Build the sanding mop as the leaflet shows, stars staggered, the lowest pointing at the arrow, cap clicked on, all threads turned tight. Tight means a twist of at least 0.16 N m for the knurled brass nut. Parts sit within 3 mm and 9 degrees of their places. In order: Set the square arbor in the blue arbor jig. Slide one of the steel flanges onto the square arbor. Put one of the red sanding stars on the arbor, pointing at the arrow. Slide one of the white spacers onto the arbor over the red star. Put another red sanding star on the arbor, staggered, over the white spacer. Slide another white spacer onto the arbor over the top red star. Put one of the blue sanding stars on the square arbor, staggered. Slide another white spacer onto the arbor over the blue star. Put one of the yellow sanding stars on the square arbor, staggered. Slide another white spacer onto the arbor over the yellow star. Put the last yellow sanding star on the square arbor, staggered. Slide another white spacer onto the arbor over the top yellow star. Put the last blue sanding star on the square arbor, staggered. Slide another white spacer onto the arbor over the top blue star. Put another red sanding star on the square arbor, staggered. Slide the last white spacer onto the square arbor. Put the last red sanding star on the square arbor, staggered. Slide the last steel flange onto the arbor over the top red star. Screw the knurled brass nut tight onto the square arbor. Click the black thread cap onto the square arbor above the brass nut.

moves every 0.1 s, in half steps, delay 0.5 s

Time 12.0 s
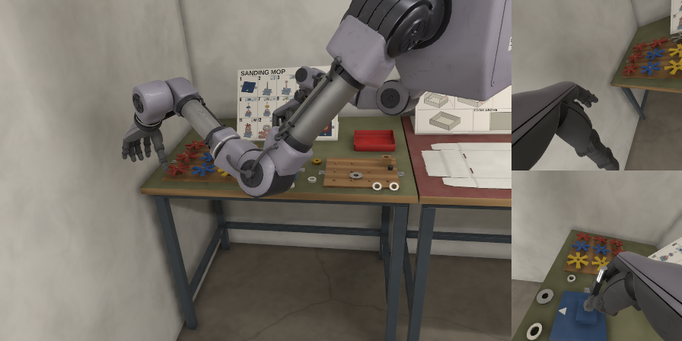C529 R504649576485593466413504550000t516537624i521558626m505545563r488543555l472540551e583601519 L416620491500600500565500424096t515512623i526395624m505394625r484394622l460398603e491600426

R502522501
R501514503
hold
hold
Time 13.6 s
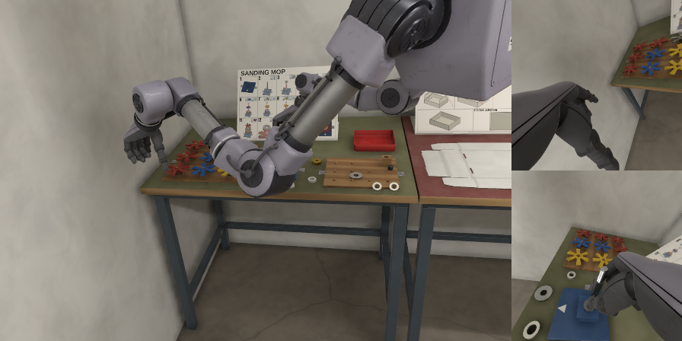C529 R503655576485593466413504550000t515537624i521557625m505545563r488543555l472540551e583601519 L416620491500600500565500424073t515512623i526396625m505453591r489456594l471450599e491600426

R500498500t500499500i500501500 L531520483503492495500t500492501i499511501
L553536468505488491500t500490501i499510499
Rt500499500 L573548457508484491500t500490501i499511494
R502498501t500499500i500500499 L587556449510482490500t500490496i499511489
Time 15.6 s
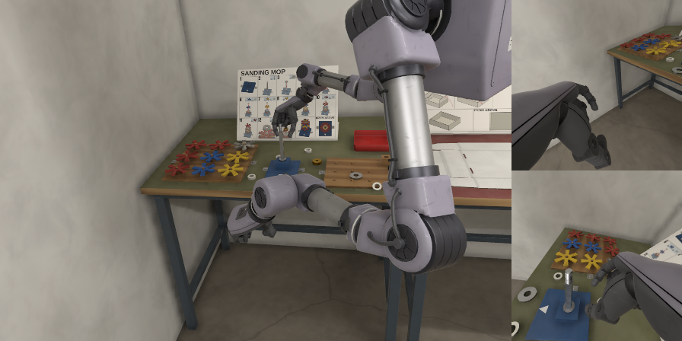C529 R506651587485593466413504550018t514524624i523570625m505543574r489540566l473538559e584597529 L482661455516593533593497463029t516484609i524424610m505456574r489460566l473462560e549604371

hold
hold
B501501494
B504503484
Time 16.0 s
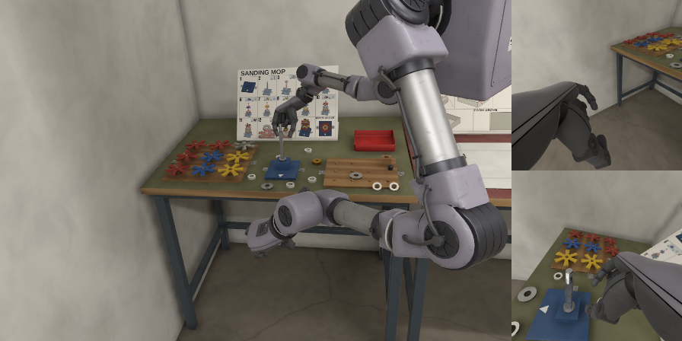C529 R506651587485593466413504550018t514524624i523570625m505543574r489540566l473538559e584597529 L490666450516591537595496468029t516484609i524423609m505456574r489460566l473462560e561601368

B508506472
B512509461
L497500501 B516512450
B518514441
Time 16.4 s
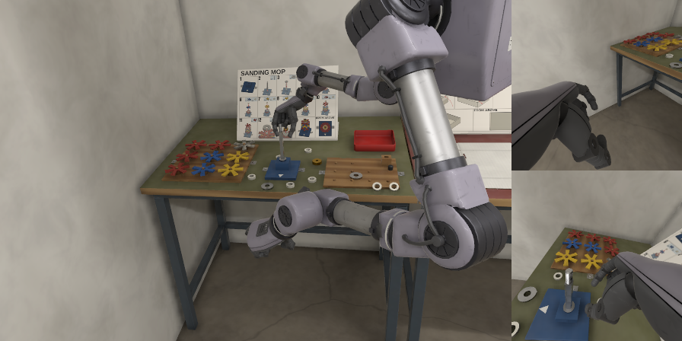C529 R506651587485593467413504550018t514524624i523570625m505543574r489540566l473538559e584597529 L490666450516591537595496468029t516484609i524423609m505456574r489460566l473462560e561601368

B521515432
B523516426
B525517420
B525517419
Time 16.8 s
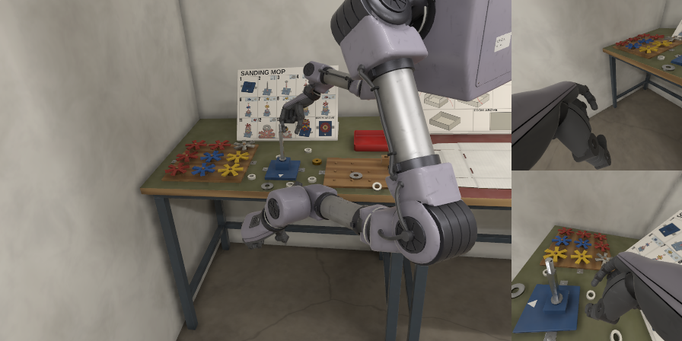C529 R514651595482593468418503557018t514524624i523570625m505543574r489540566l473538559e586597530 L486666460519592535591496460029t516484609i524423609m505456574r489460566l473462560e552601372

B525518417
B525518417
B525518418
B524517423
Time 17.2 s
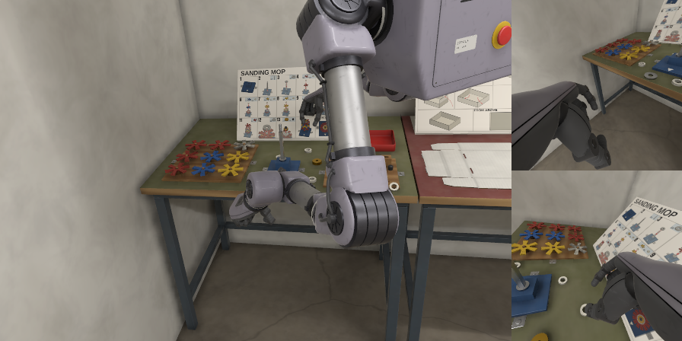C529 R534651611476593472431503572018t514524624i523570625m505543574r489540566l473538559e591597533 L480666484526592531582496442029t516484609i524423609m505456574r489460566l473462560e528601384

B522515429
B519514436
B517512443
B514510453
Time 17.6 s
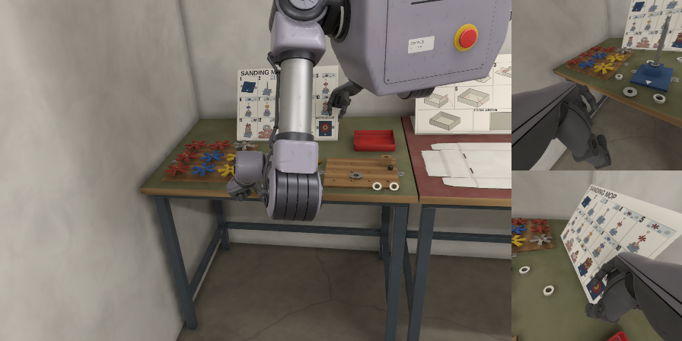C529 R562651624470593479450503587018t514524624i523570625m505543574r489540566l473538559e599597534 L479666514532592524566496425029t516484609i524423609m505456574r489460566l473462560e503601404

B510508465
B507506477
B503503489
hold
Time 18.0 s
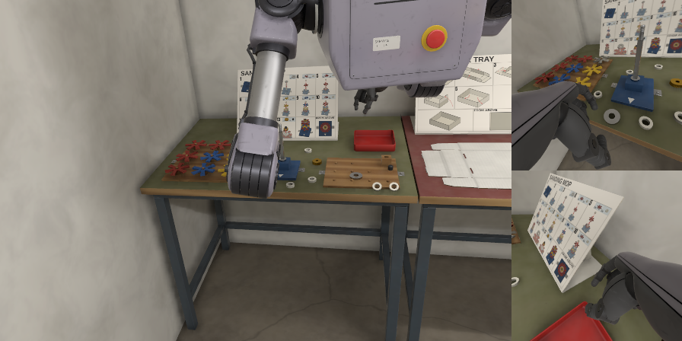C529 R587651630466593485468503595018t514524624i523570625m505543574r489540566l473538559e606597534 L484666538537592517550496413029t516484609i524423609m505456574r489460566l473462560e485601427

hold
hold
hold
hold
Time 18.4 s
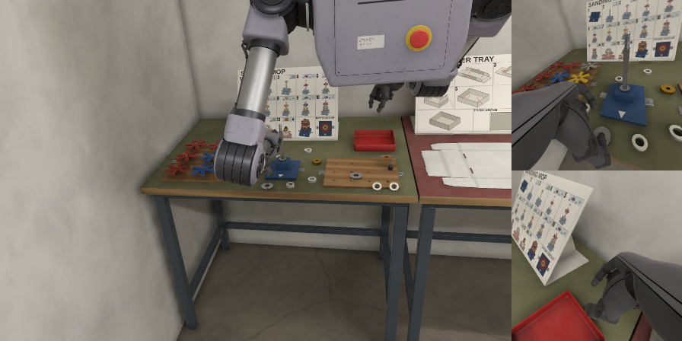C529 R598651631465593488477503597018t514524624i523570625m505543574r489540566l473538559e609597534 L488666549538592513541496409029t516484609i524423609m505456574r489460566l473462560e477601440

hold
L498516499
L495532497500498500500
L494546495500496500500
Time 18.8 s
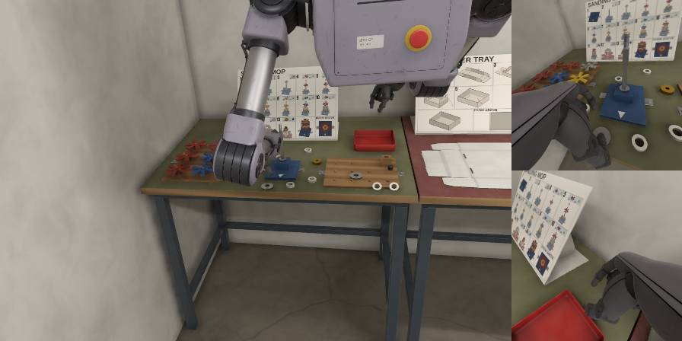C529 R599651630465593488477504597018t514524624i523570625m505543574r489540566l473538559e609597534 L488666549538592513541496409029t516484609i524423609m505456574r489460566l473462560e477601441

L496554495
L499554498
L500546500
L500534500
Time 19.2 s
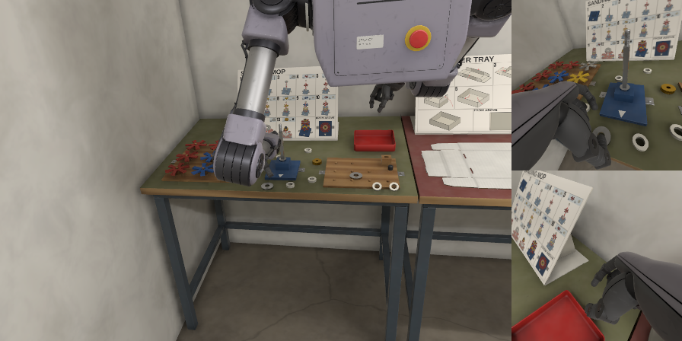C529 R599651630465593488477504597018t514524624i523570625m505543574r489540566l473538559e609597534 L488668549538592513541496409029t516484609i524423609m505456574r489460566l473462560e477601441

L500524500
L500512500
hold
hold
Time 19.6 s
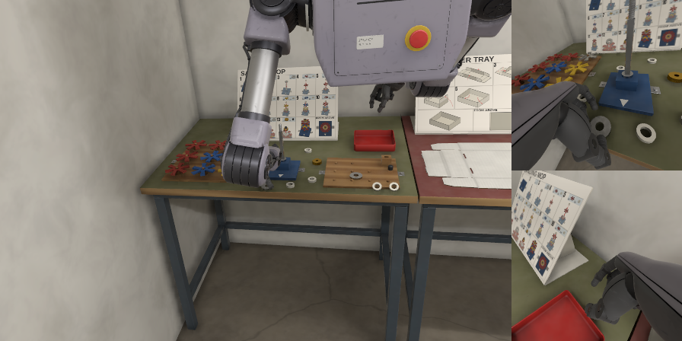C529 R599651630465593488477504597018t514524624i523570625m505543574r489540566l473538559e609597534 L487679548538591514543496410029t516484609i524423609m505456574r489460566l473462560e481603443

Lt499497501i500503501
Lt499496501i500504501
Li500505501
Lt499495500i500505500
Lt499495500i500505500
Li500505500
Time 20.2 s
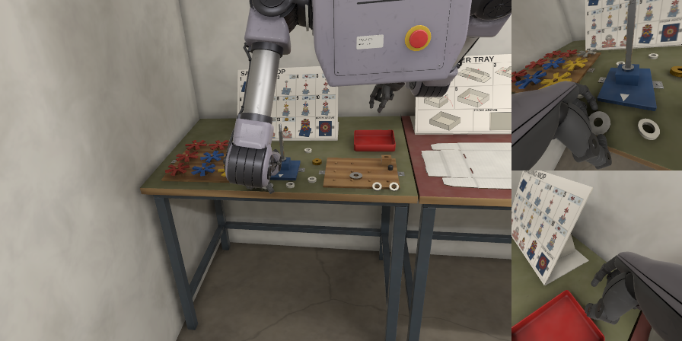C529 R599651630465593488477504597018t514524624i523570625m505543574r489540566l473538559e609597534 L487682548538591514543496410029t516484608i524424609m505456574r489460566l473462560e482605445

Lt499500500i500501500
Lt500494499i500506498m500500498r500500498l500500498
Lt500486497i499512495m500500497r500500497
Lt501481495i499517492m500500497r500500497l500500497
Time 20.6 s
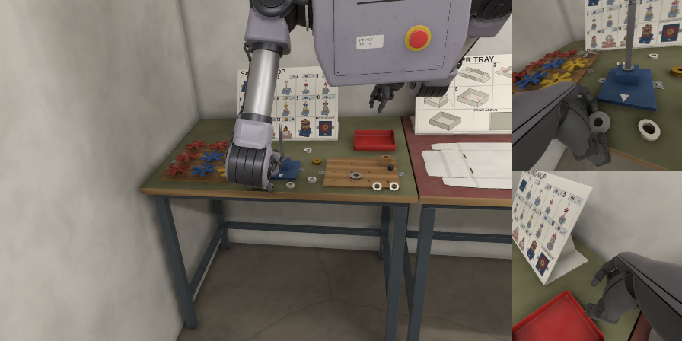C529 R599651631465593488477504597018t514524624i523570625m505543574r489540566l473538559e609597534 L487682548538591514543497410023t517481608i523429609m505456574r489460566l473462560e482605445

L499494498m500500497r500500497
L500476500t501480495i498518492m500500497r500500497l500500498
L502448508t503482495i499516493m500500497r500500497l500500498
L510424520t503487496i499511495m500500497r500500497l500500498
L519402534t503491497i499508497m500500497r500499497l500500498
L524386545t503489496i499510496m500500497r500499497l500499498
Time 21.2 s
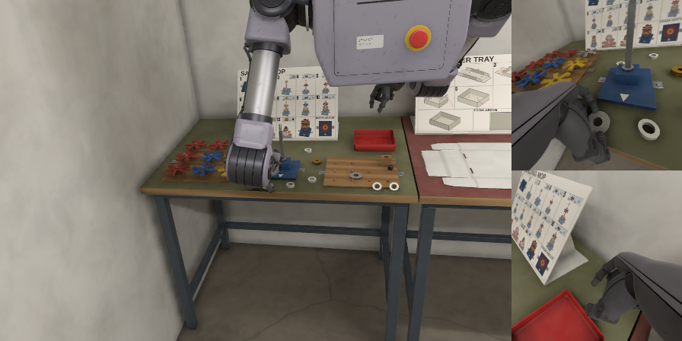C529 R599651630465593488477504597018t514524624i523570625m505543574r489540566l473538559e609597534 L487682548538591514543496410020t516479607i523431609m505456572r489460564l473462558e482605445

L528372552t503487495i499512495m500500497l500499498
L529370554t503485495i499514494m500500497r500499498l500499498
L531376553t504483494i499515493m500499498l500499498
L532384557t504481493i499517492r500499499
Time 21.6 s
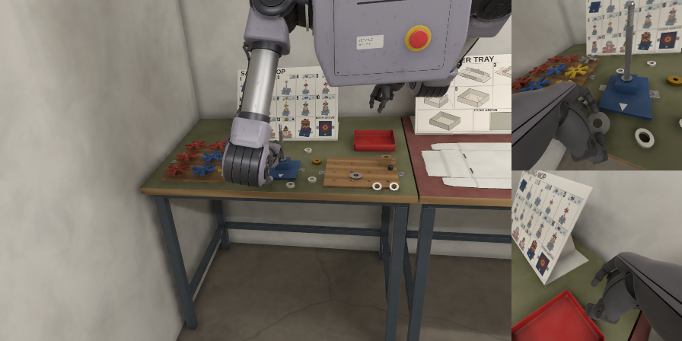C529 R599651630465593488477504597018t514524624i523570625m505543574r489540566l473538559e609597534 L488673550538592514543496410020t514479609i523431609m505456568r489460560l473462555e480604443

L534414559t504480492i499518491m500499499r500499499l500499499
L534450559
L530490550
L518522532
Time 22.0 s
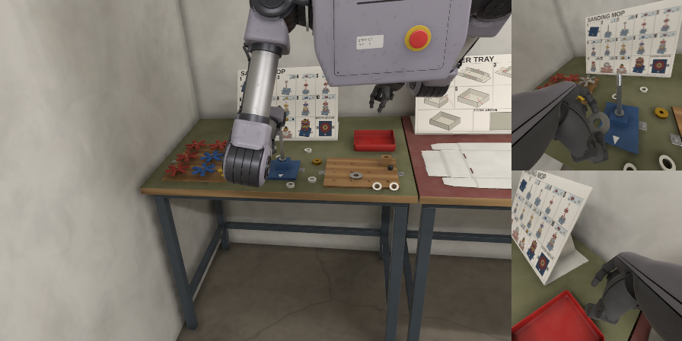C529 R599651630465593488477504597018t514524624i523570625m505543574r489540566l473538559e609597534 L493649559537592514543496410020t514478609i523431610m505456564r488459557l473461553e481607448

L507530515t504485495i499514494l500499500
L501518504t504488496i499511496
Lt504490496i499509496
Lt503491497i499508497
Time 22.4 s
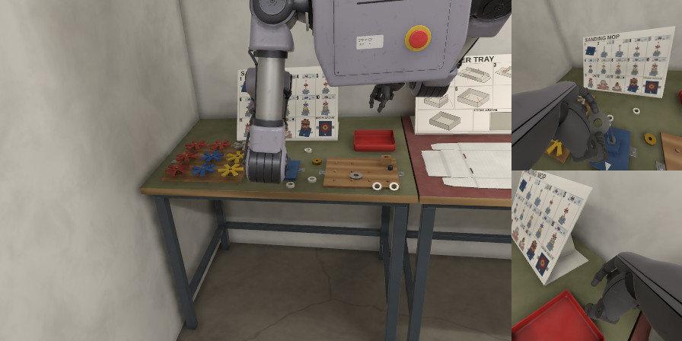C529 R599651631465593488477503597018t514524624i523570625m505543574r489540566l473538559e609597534 L500630571538591514543496410020t514478609i523431609m505455563r488457555l472460551e493616465

hold
L500504500
L501510502
L501516502
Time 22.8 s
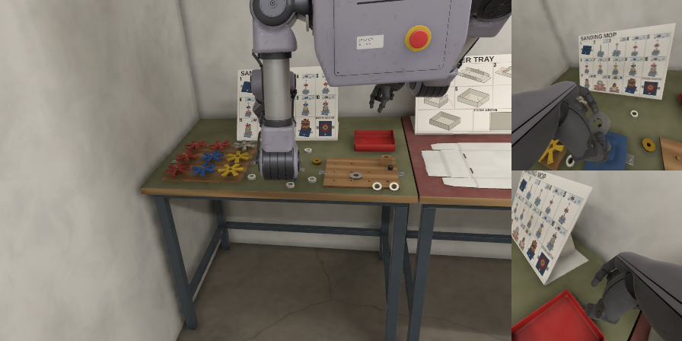C529 R599651630465593488477504597018t514524624i523570625m505543574r489540566l473538559e609597534 L502634575538592514543496410020t515478609i523431610m505455562r488457555l472459551e499617470

L501524502
L500532500
L500538500
L500538500
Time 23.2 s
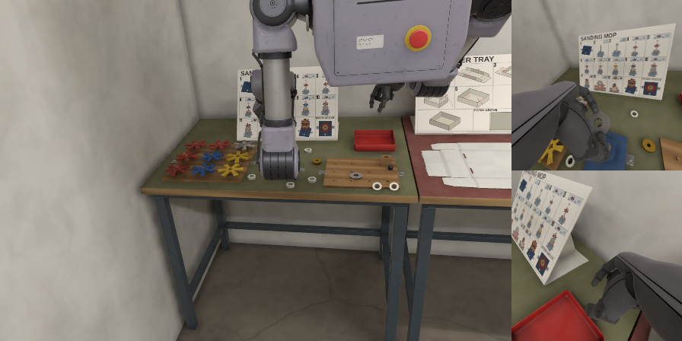C529 R599651630465593488477504597018t514524624i523570625m505543574r489540566l473538559e609597534 L502634576538592514543496410020t516479609i523431610m505455562r488457555l472459551e499617470

L500532500
L500534500
L500550500
L499566498
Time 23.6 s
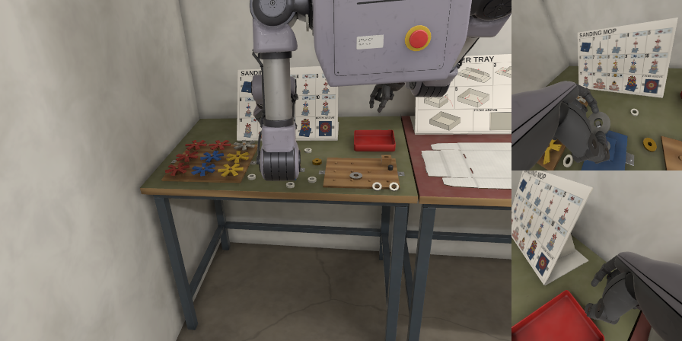C529 R599651630465593488477504597018t514524624i523570625m505543574r489540566l473538559e609597534 L502639576538592514543496410020t516479609i523431610m505455562r488457555l472459551e499617468

L499572498t502490496i499509496
L500572500t502488495i499511495
L500572500t502486495i499513494
L500558500t503484494i499515493
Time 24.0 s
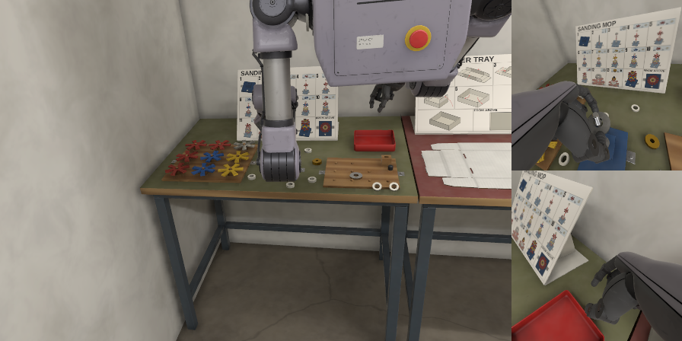C529 R599651630465593488477504597018t514524624i523570625m505543574r489540566l473538559e609597534 L502646576538592514543496410020t516479609i523431610m505455562r488457555l472459551e499617467

L500538500t503482493i499516492
L500518500t503480492i498518491
L500506500t503485495i499514494
Lt503490496i499509496m500500499r500499500l500500499
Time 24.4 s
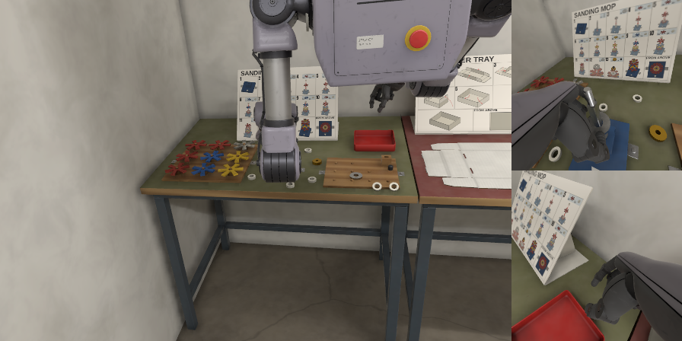C529 R599651630465593488477504597018t514524624i523570625m505543574r489540566l473538559e609597534 L502661576538592514543496410020t516479609i523431610m505455562r488457555l472459551e499616465

L500500500t503491497i499508497
hold
Lt501495498i499504498m500500501
L500498500t499500500i500501500m500500501r500501500l500500501
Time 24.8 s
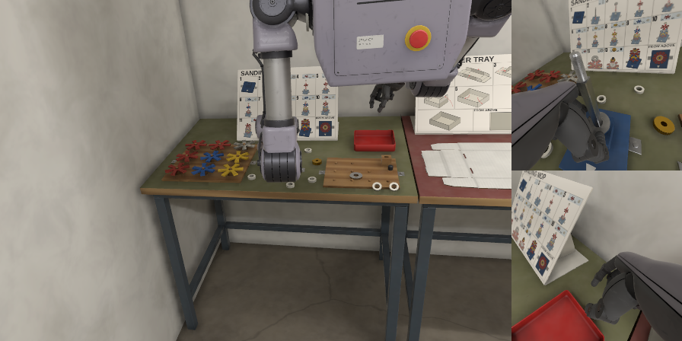C529 R599651630465593488477504597018t514524624i523570625m505543574r489540566l473538559e609597534 L502670576538592514543496410020t515478609i523431610m505455562r488457555l472459551e500617466

Lt500501500i500499500
L500498500
L498494501t500502500i500498500
L496484499t500504500i501495500m500501505r500502504l500502503
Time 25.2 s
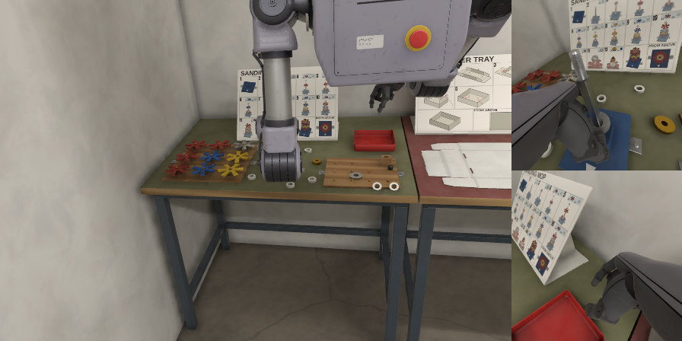C529 R599651630465593488477504597018t514524624i523570625m505543574r489540566l473538559e609597534 L502670576538592514543496410020t516478609i523431610m505455562r488456555l472459550e500617466

L481476493t500505500i501494500m500501506r500501505l501503505
L458474486t500503500m500500506r500501505l501502506
L445476483m500500506r500501506l500501505
L445480483m500500505r500501505
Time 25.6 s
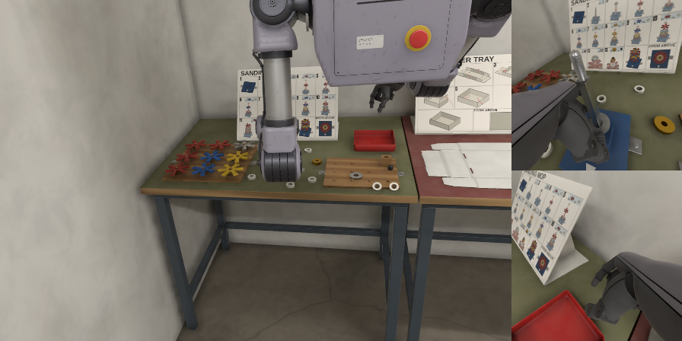C529 R599651630465593488477504597018t514524624i523570625m505543574r489540566l473538559e609597534 L502669576538592514543496410021t516479609i523430610m505455562r488457555l472459551e500617466

L464486490m500501504r500501504l500500502
L484492494
Lr500500501
hold
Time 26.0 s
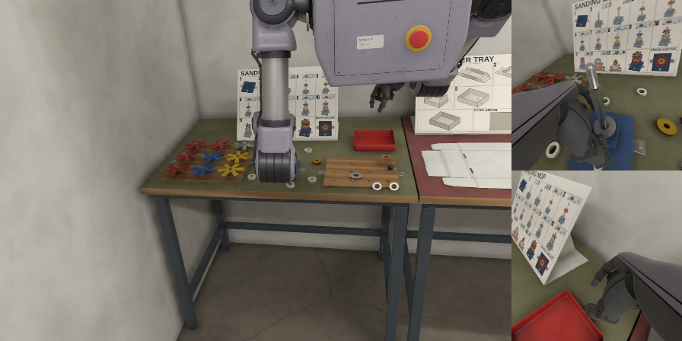C529 R599651631465593488477504597018t514524624i523570625m505543574r489540566l473538559e609597534 L499665575538592514543496410029t516484609i524425610m505456568r488459560l473462556e494616464

hold
Lt500500501i500499502
Lt500504507i501493509
Lt499513514i501482515
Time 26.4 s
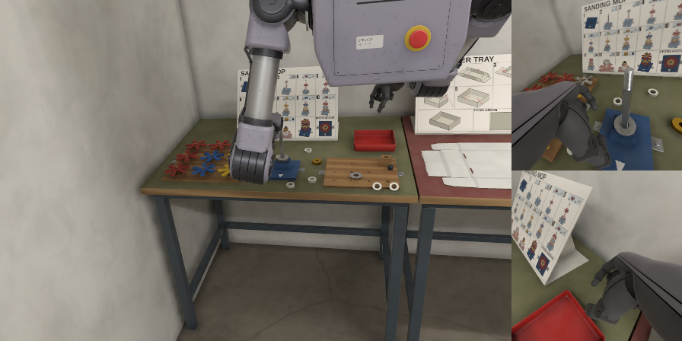C529 R599651630465593488477504597018t514524624i523570625m505543574r489540566l473538559e609597534 L491662572538591514543496410029t516484609i524424610m505457574r489460565l473462559e482613461

Lt500524513i502478512
Lt500523507i502483505
hold
Lt500506499i500496499
hold
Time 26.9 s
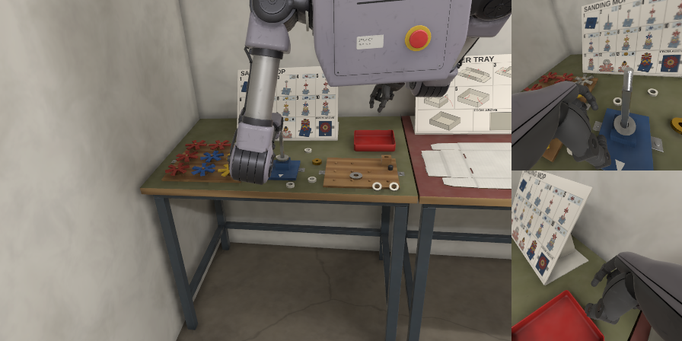C529 R599651630465593488477504597018t514524624i523570625m505543574r489540566l473538559e609597534 L491662572538592514543496410031t515485611i524421614m505457574r489460566l473462559e482613461

hold
hold
L487500512500496500500t500497501i500504501
L473500529500492500500t500493501i499507501
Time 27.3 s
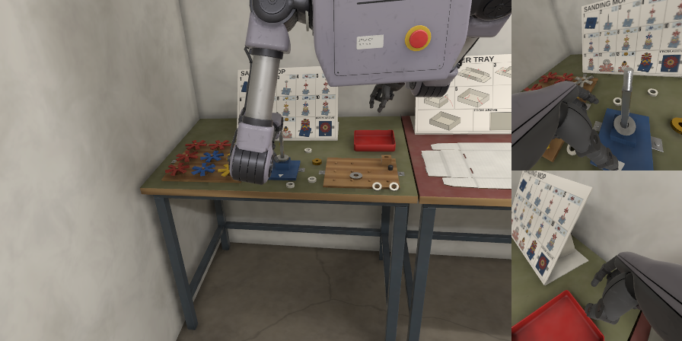C529 R599651630465593488477504597018t514524624i523570625m505543574r489540566l473538559e609597534 L491662572538592514543496410069t515511623i526397625m505457574r489460566l473462559e482613461

L453498552500486500500t500490501i499509500
L437498569500480500500t500490501i499510500
L426498581500478500500t500490500i499510500
L422498586501476502500t500490500i499510500
L420498587501474502500t500489500i500505500
L418498588500474500500t500495500i500504500
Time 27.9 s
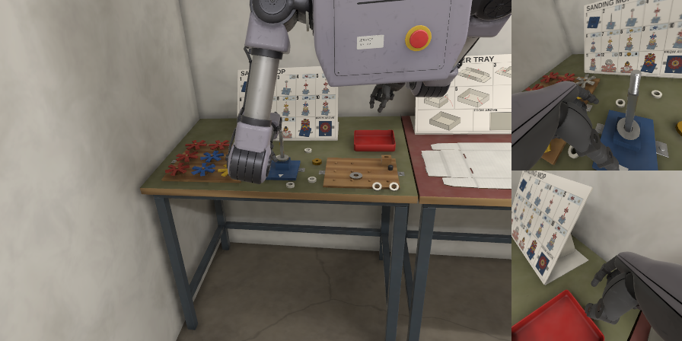C529 R599651630465593488477504597018t514524624i523570625m505543574r489540566l473538559e609597534 L488662575537591515545496411066t515509624i525400626m505457574r489460566l473462559e480613463

L418496588500474500500t500496500i500504500
L420496587501474502500i500504500
L422498586501474502500t500489499i499512499m500500498r500500498l500500498
L424498586501476502500t499500500i500501500m500500501r500500501l500500501
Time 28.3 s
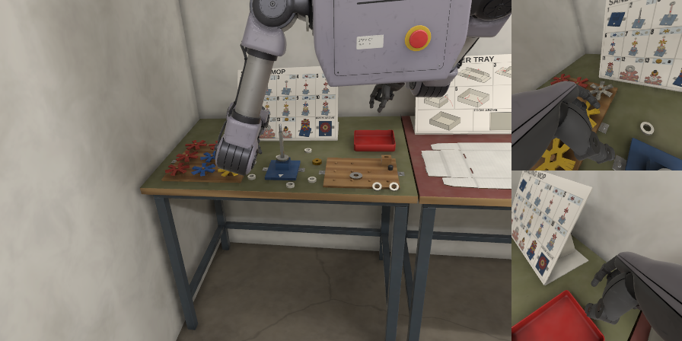C529 R599651630465593488477503597018t514524624i523570625m505543574r489540566l473538559e609597534 L474662590535591520557496418046t515496625i524413626m505457574r489460566l473462559e472613478

L433498575501478502500t500501500i500498500m500500501r500500501l500500501
L445500561501482502500r500500501
L464512540501486502500t500502500
L482522522i500499500
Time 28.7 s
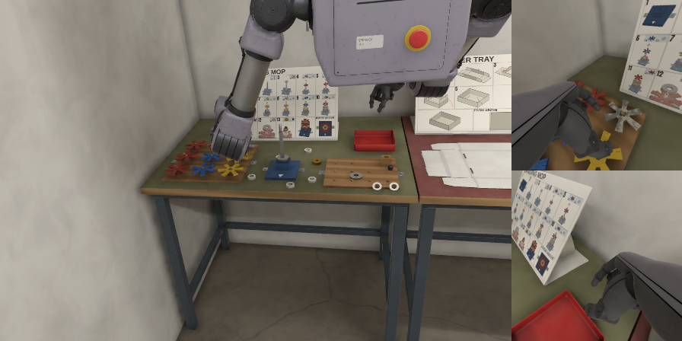C529 R599651631465593488477503597018t514524624i523570625m505543574r489540566l473538559e609597534 L457661609531591526571495430037t515490625i524418626m505457574r489460566l473462559e469612497

L494520508
hold
L500500500
hold
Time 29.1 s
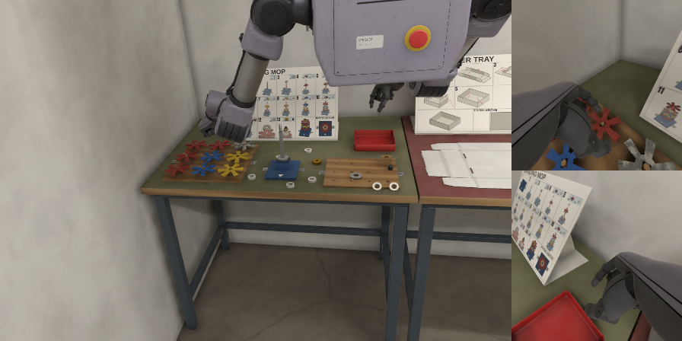C529 R599651631465593488477503597018t514524624i523570625m505543574r489540566l473538559e609597534 L443661624527591531581495442035t515488624i524420626m505457574r489460566l473462560e470608515

L502502499
L502514499
L501528498
L504538499
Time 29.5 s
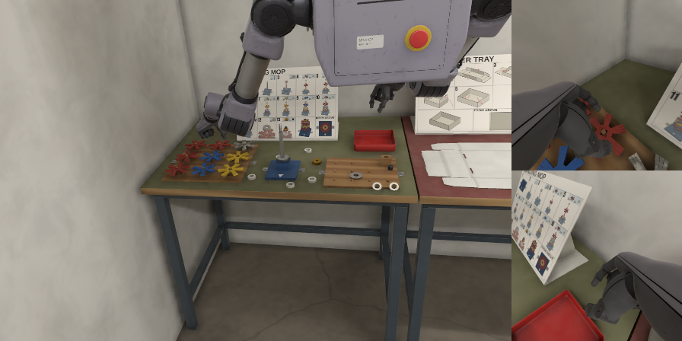C529 R599651630465593488477504597018t514524624i523570625m505543574r489540566l473538559e609597534 L440664627526591532583496444036t515489624i524419626m505457574r489460566l473462560e472606520

L502540499
L500532500
L500522500500498500500
L500512500
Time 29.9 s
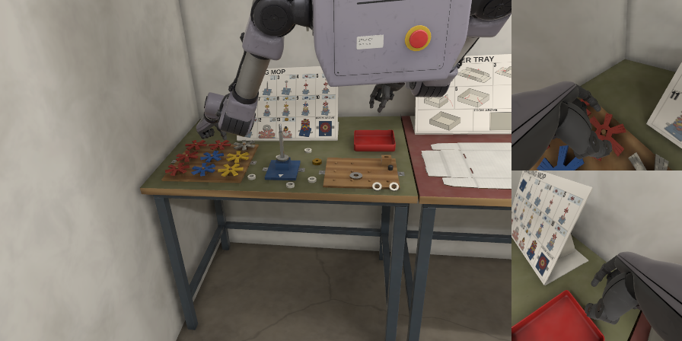C529 R599651630465593488477504597018t514524624i523570625m505543574r489540566l473538559e609597534 L440665627525591531583496444036t515489624i524419626m505457574r489460566l473462560e472607520

hold
L500500500
hold
Lt500498500i500502500
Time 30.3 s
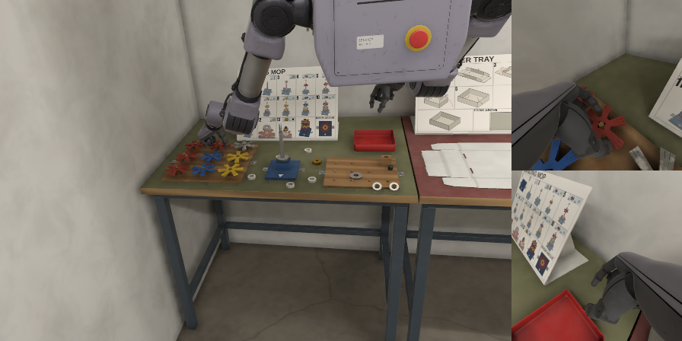C529 R599651630465593488477504597018t514524624i523570625m505543574r489540566l473538559e609597534 L440672627525591532583496444036t515489624i524419626m505457574r489460566l473462560e475606523

Lt500495500i499505500
hold
Lt500496500i499505500
Lt500497500i499505500
Lt500497500i499505500
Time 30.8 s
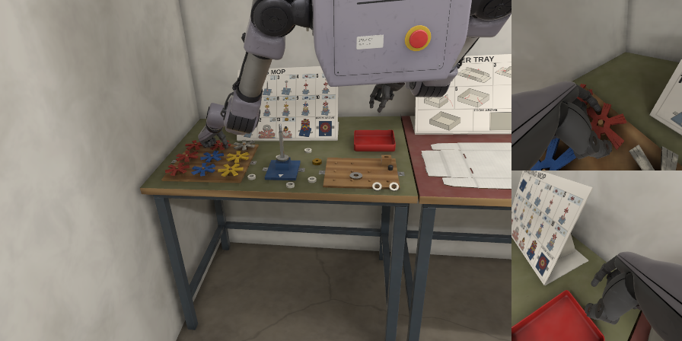C529 R599651630465593488477504597018t514524624i523570625m505543574r489540566l473538559e609597534 L440674627525591532583496445036t515489624i524419626m505457574r489460566l473462560e475606524

Lt500496500i499505500
Lt500496500i499505500
Lt500495500i500501500
Lt501496499i500504499
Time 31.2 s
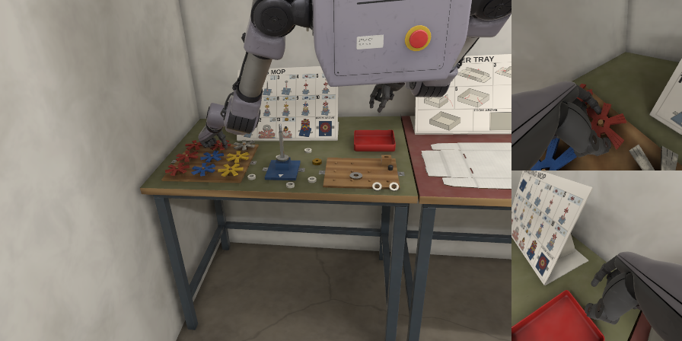C529 R599651630465593488477504597018t514524624i523570625m505543574r489540566l473538559e609597534 L440674627525591532583496445029t515484624i523424626m505457574r489460566l473462560e475606524

Lt501491498i499510497m500500498r500500498l500500498
Lt501486497i499516496m500500497r500500497
L500498500t501486497i499515496m500500497r500500497l500500497
L500486500t501486497i499514496m500500497r500500497
L504470499t502486497i499514496m500500497r500500497l500500498
